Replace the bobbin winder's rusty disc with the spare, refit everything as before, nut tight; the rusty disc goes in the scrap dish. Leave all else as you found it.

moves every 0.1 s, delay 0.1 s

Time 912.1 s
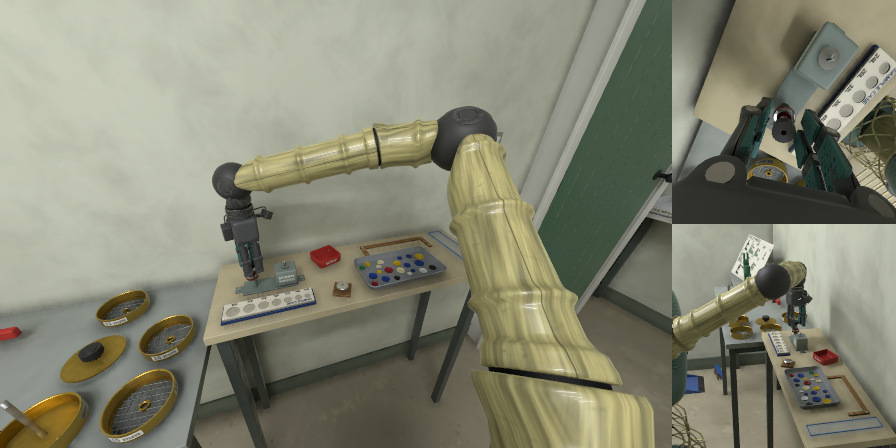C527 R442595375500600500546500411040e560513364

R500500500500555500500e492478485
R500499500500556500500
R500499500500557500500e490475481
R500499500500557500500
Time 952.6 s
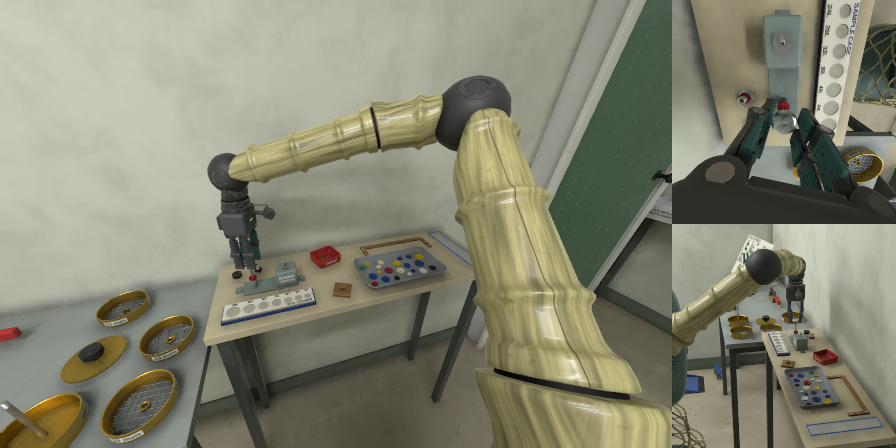C527 R441590374500600500501500400030e557502357

R500503501
R501506501
R501507501
R500507500
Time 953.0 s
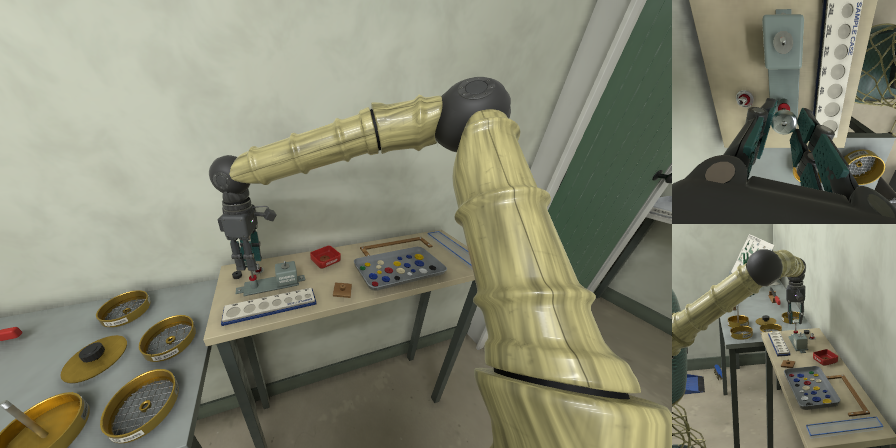C527 R442592374500600500501500400030e557503357

R499506500
R500504500
hold
R500500499
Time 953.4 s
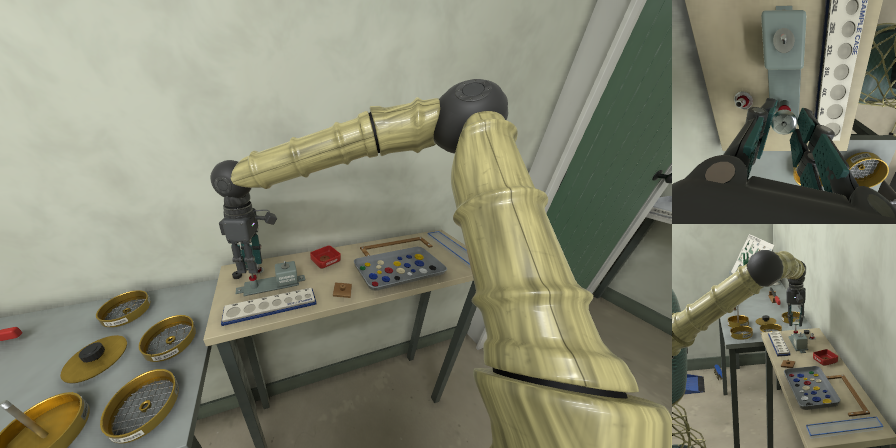C527 R442594374500600500501500400030e557503358

hold
hold
R500505500
R500510500
R500513500e498507505
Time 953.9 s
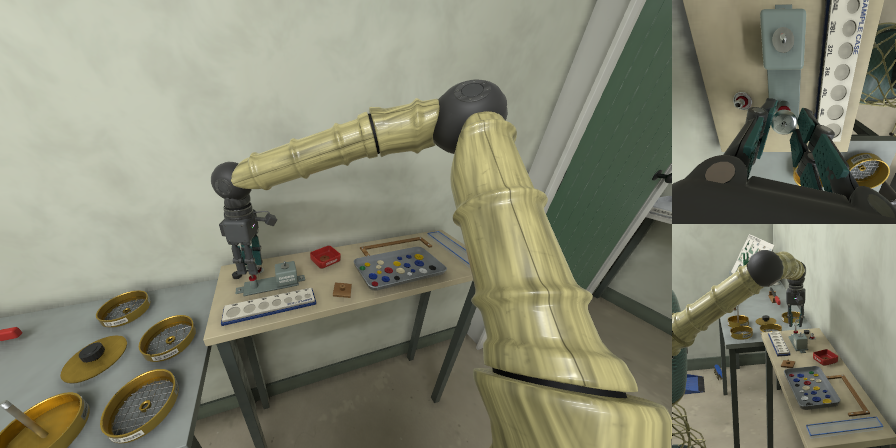C527 R442595374500600500501500400030e557504358

R500512500
R500512500
R500511499
R500509499
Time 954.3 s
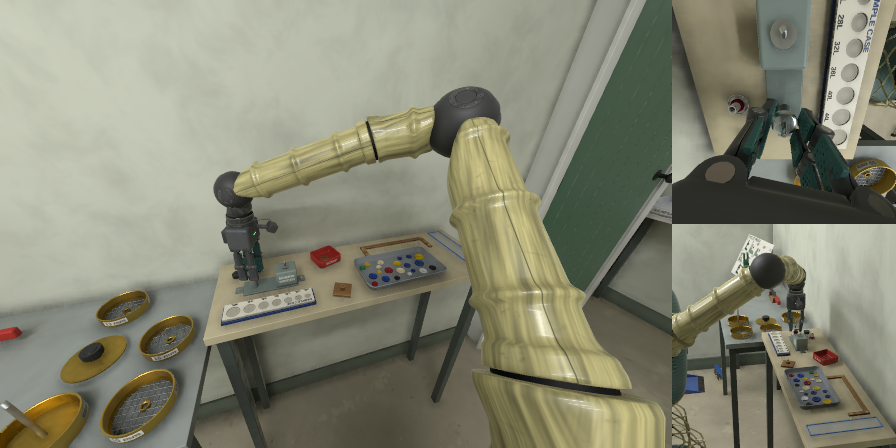C527 R442601374500600500501500400030e556506360

R500506500
hold
hold
hold
R500500500500500500516
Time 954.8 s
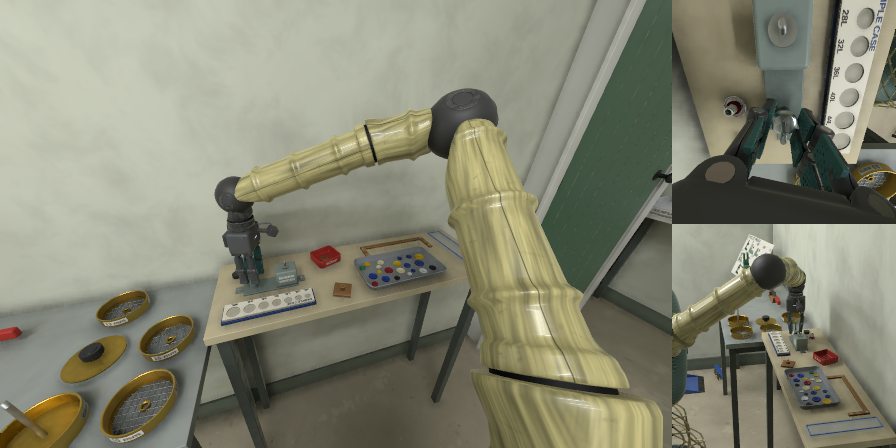C527 R442603374500600500501500400030e555506360

hold
hold
hold
R500494500
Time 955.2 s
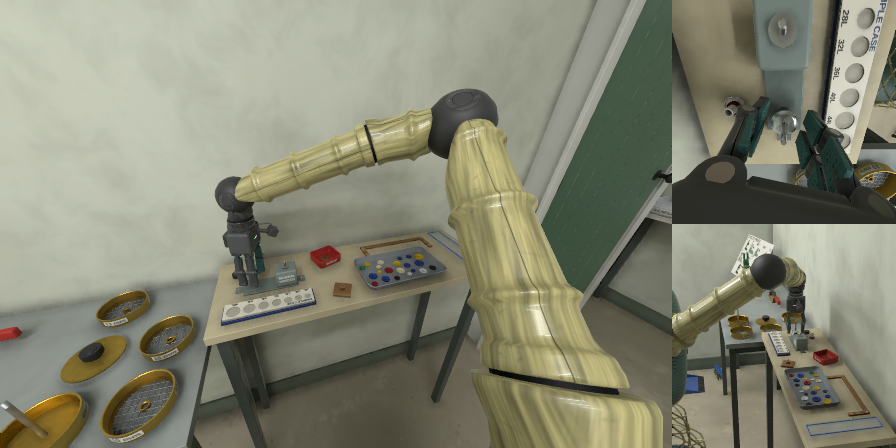C527 R442603374500600500501500400046e555506360

R500486500
R499477499e503494495
R500471499e504493494
R499472505500497499500e503495496
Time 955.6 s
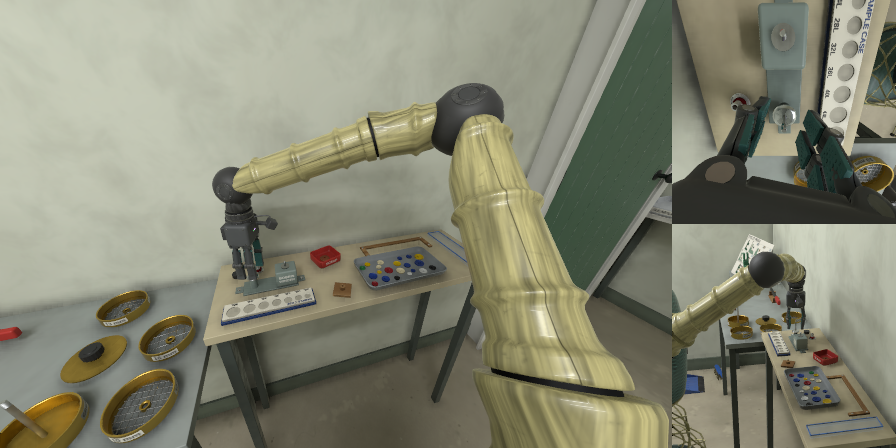C527 R442596374500600500501500400046e556505359

R497477515500493499500
R495488527500488500500
R493499536500485500500
R494513535500485500500e491522516
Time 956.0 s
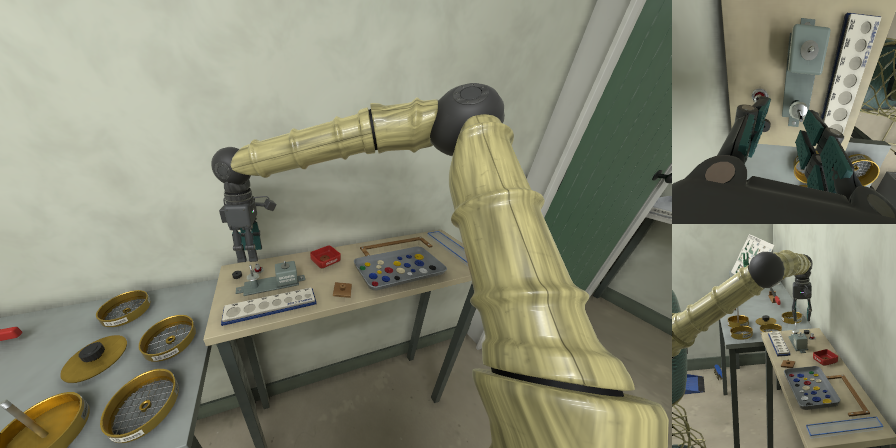C527 R440588382500600500514500401046e557505359

R495529527500488500500e492524517
R497536516501493500500e494521514
R499531507501497500500
R500520501
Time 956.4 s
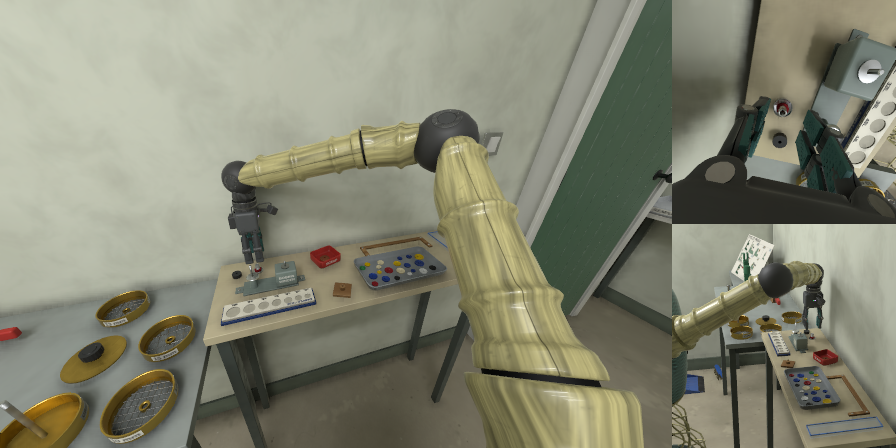C527 R438600392500600500529500404046e553514365

hold
hold
R499499500
hold
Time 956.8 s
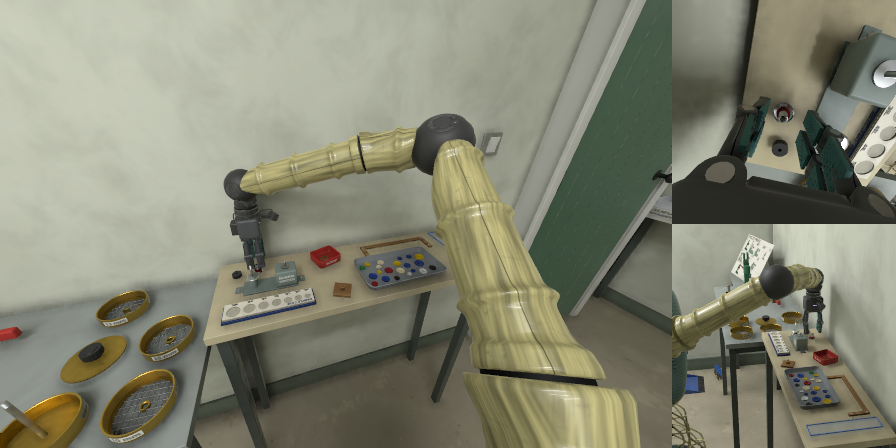C527 R438603393500600500529500404046e552516367

R499505500
R500513499
R499519499
R499521500
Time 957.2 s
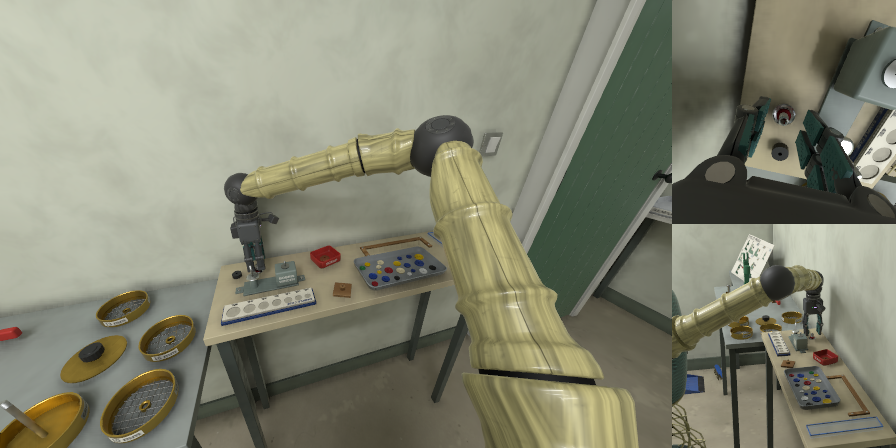C527 R438607393500600500529500404046e552517367

R499516500e499509505
Re500506503
hold
R500499499500500500479
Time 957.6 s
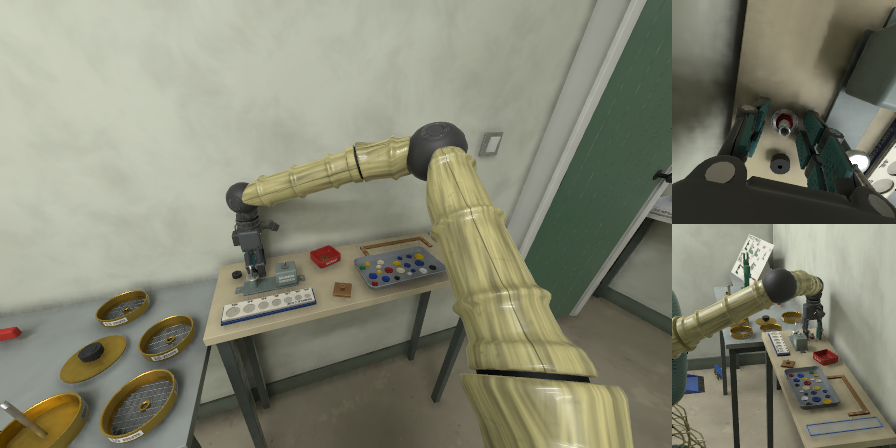C527 R438612393500600500529500404046e551519368

hold
hold
R500500500
hold
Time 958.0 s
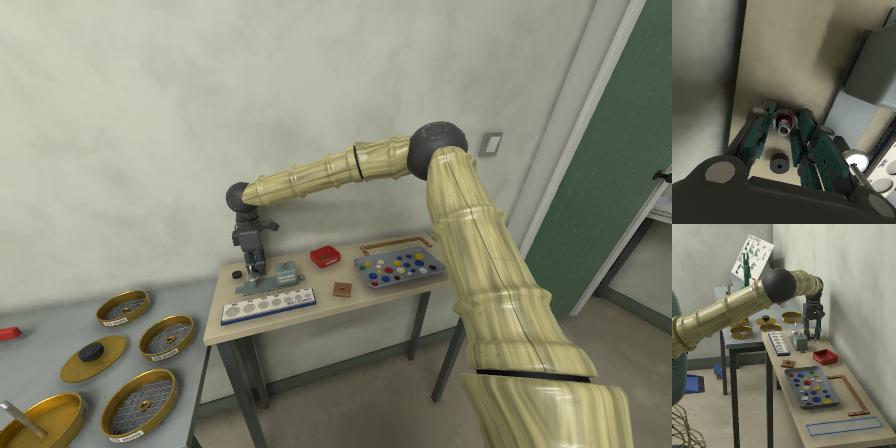C527 R438612392500600500529500404031e551519369

hold
R500490500500500500492
R500479500
R500468499
R500462498e505487492
